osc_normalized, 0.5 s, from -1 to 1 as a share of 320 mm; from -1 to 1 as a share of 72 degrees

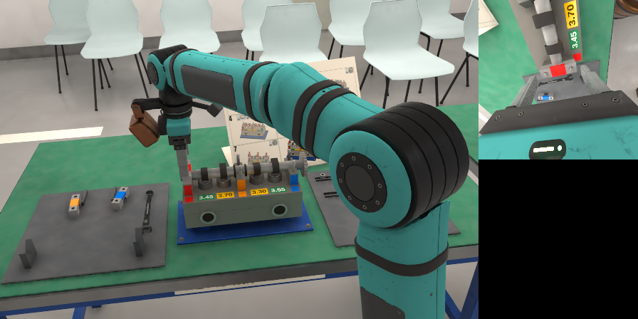R 596 380 963, 0 0 -100, -99 -10 0, 84. Camera -269 224 1500, 85 3 -53, 0 -100 -5

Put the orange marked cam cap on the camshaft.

[0.066, 0.346, -0.049, -0.002, 0.001, 0.019, -0.52]
